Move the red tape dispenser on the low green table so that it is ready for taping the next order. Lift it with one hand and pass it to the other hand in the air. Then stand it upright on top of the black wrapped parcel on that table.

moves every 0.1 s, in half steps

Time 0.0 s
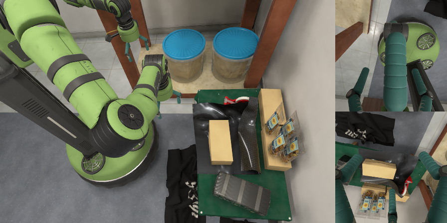C558 R479660354500600500435500576102e469577290 L444653428500600500565500424102e386599467

hold
R506498507503506499500 L498496499497502497500
R515494517508512497500 L499492497494506489500
R529488531513524494500 L496486494487512480500
R539482542519532490500 L496482490481516471500
R547478549522540489500 L494478489477518467500
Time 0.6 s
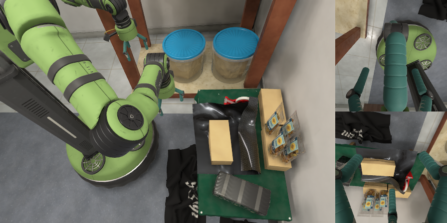C558 R482659358503600505443497582102e469578290 L443651427508599494561490421102e381599470

R550476552522542487500 L494474489475520464500
R552476553524544488500 L494472489474520464500
R552476553524544488500 L494472487474522462500
R552476553524544488500 L493472486474522462500
R552476553524544488500 L493472486474520462500
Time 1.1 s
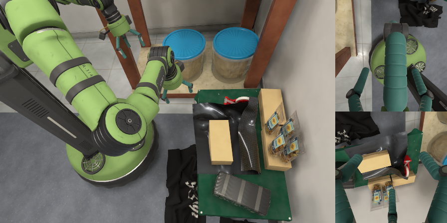C558 R492654369514597519469487594102e467583292 L442646425531592475543463418102e366599476

R554476554524544488500 L492472488474520462500
R552476553524544488500 L494472489474520462500
R555476552524544488500 L492470488474520462500
R552476553524544488500 L492470488474520464500
R553476551524544488500 L492470488474520464500
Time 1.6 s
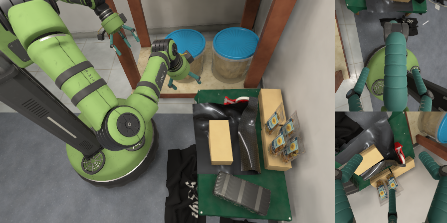C558 R503649379529592528497472596102e463592298 L441640422547575454519440422102e351596480

R553474551524544488500 L492470488474522462500
R553476551524544488500 L492470488476520463500
R553476551522544487500 L491470490478520463500
R553476551523544485500 L494470493483516461500
R553474551523544485500 L498470499492514460500
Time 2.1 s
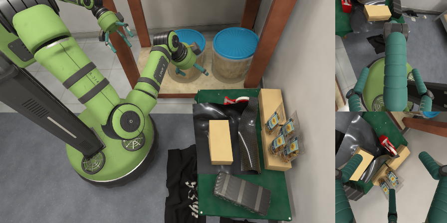C558 R514644389545584530522456587102e460603308 L439634420556553436492427432102e343592482

R553474551525544486500 L501470503502510458500e476492501
R553474551524544488500 L504468506513508458500
R551476550524544488500 L506468507518506455500
R551476550524544488500e492530581 L508468507520504454500
R551476550524544488500 L507468509522504455500
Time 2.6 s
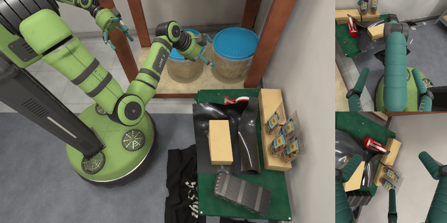C558 R524640400561575527542441569102e457611324 L440628421566539436467438429102e338590482

R551474550524544488500 L507466509522502455500
R551474550522544487500 L508466507522502457500
R552474549522544487500 L509466510522502457500
R552474549523544485500 L507466509522504455500
R552474549525544486500 L508466507522504455500
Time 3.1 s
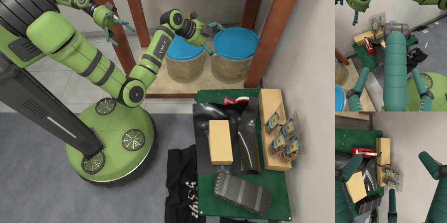C558 R535634409574565517554428543102e456614342 L441621423575527439450462422102e334592479

R549474550525542486500e503490594 L508466507520504454500
R549474550524542488500e510482594 L508466507520504454500
R550476548524542488500e514474594 L508466507520502454500
R550476548524544488500e515468597 L506466507522502455500
R545478544522540489500 L505470509521502459500
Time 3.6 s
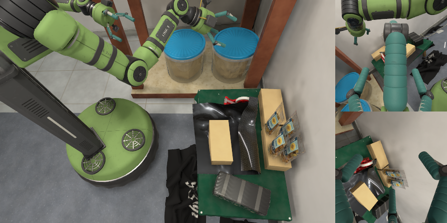C558 R545630419582557504556418513102e458611361 L443615424579512440441491420102e329599470

R539480537517534490500 L505474509518502466500
R526486526512524492500 L504482506512502475500
R516492515
hold
hold
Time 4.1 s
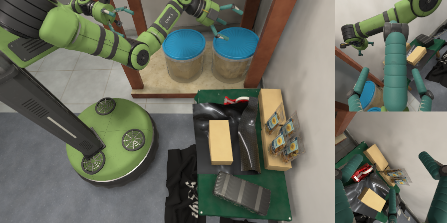C558 R550627424585553495553415497102e460606372 L443611426580503440440507421102e328602465

hold
hold
L500502500
Re503508499 L500508500e499508502
R501498498e504516500 L500518500e499516502
Re506526502 L500528500e499528502
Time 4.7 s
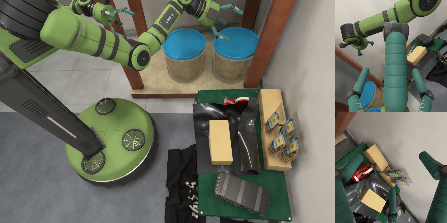C558 R550627424585553495553415497102e460606372 L443613425580503440440507421102e328604465

Re507532505 L500536500e499536502
Re506538507 L500544500e499544502
Re508542507 L500548500e499548502
Re510544508 L500552500e499552502
Re510542508 L500550500e499552502
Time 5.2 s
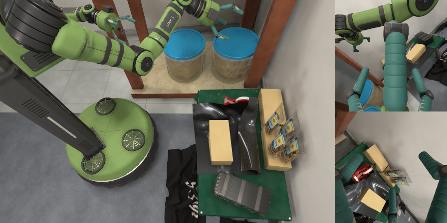C558 R551627424585553495553415497102e461614373 L443622425580503440440507421102e328612465

R500500500e509538510 L500548500e498548499
R500500500e507534509 L500542500e498542499
Re508528507 L500536500e500536500
R500502500 L500526500e500526500
R500502500 L500516500e500516500
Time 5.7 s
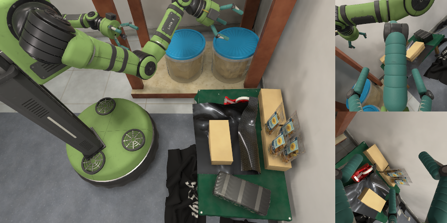C558 R551627424585553495553415497102e463621374 L443629425580503440440507421102e328620465

Le500506500
hold
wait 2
R500504500 L500504500
R500508500e499508502 L500508500e500508500
R500516500e499516502 L500516500e500516500
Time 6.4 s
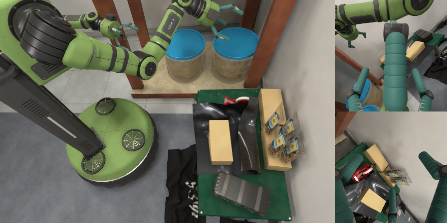C558 R551627424585553495553415497102e463621374 L443630425580503440440507421102e328621465

R500526500e499526502 L500526500e499526502
R500534500e502536501 L500534500e499534502
R500544500e502544501 L500542500e499544502
R500552500e502552501 L500550500e500552500
R500558500e500556500 L500558500e499558497
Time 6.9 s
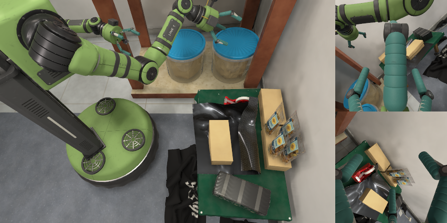C558 R551634424585553495553415497102e463629374 L443637425580503440440507421102e328628465

R500566500e498558499 L500566500e499562493
R500568500e498558499 L500570500e499562491
R500564500e498556499 L500564500e500558496
R499558502e500554500 L500558500e501556498
R499554502e499554502 L500554500e500554500
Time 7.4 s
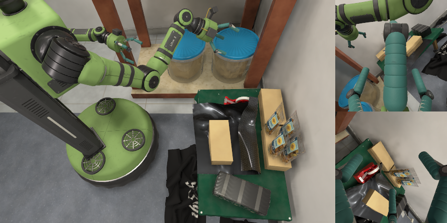C558 R551647424585553495553415497102e463640374 L443650425580503440440507421102e328640464

R500556500e499554502 L500554500e500554500
R500554500e499554502 L500552500e499554502
R500556500e500556500 L500554500e500554500
R500554500e502554501 L500554500e499554502
R500552500e502554501 L500554500e499554502
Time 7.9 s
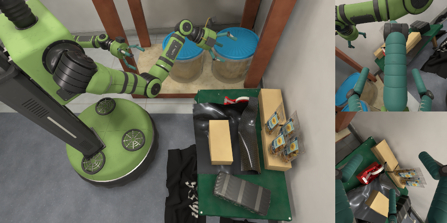C558 R551658424585553495553415497102e463651374 L443661425580503440440507421102e328651464

R500554500e500554500 L500556500e500556500
R500554500e500554500 L500556500e500556500
R500554500e500554500 L500554500e500556500
R500554500e500554500 L500554500e499554502
R500554500e500554500 L500554500e499554502
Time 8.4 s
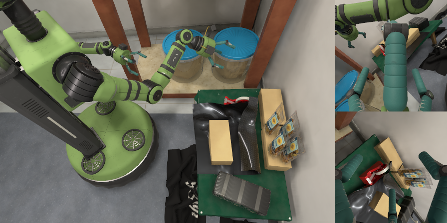C558 R551669424585553495553415497102e463662374 L443672425580503440440507421102e328662464

R500554500e500554500 L500554500e499554502
R500554500e500554500 L500554500e500554500
R500554500e500554500 L500554500e500554500
R500554500e500554500 L500554500e500554500
R500554500e500554500 L500554500e500554500
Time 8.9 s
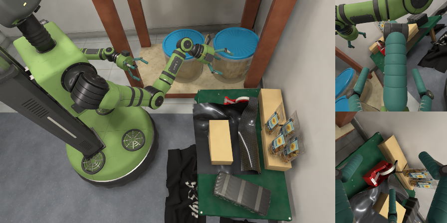C558 R551679424585553495553415497102e463673374 L443682425580503440440507421102e328673464

R500554500e500554500 L500554500e499554502
R500556500e500556500 L500556500e500556500
R500556500e500556500 L500556500e499556502
R500558500e500556500 L500556500e500556500
R500554500e500554500 L500554500e500556500
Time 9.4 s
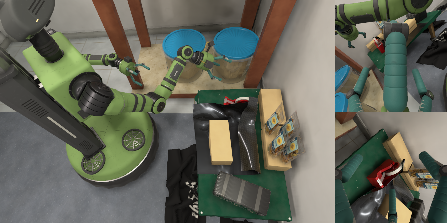C558 R551691424585553495553415497102e463684374 L443694425580503440440507421102e328684464

R500556500e500554500 L500556500e500556500
R500556500e500556500 L500556500e500556500
R500556500e500556500 L500556500e500556500
R500556500e500556500 L500556500e500556500
R500554500e500556500 L500554500e499554502
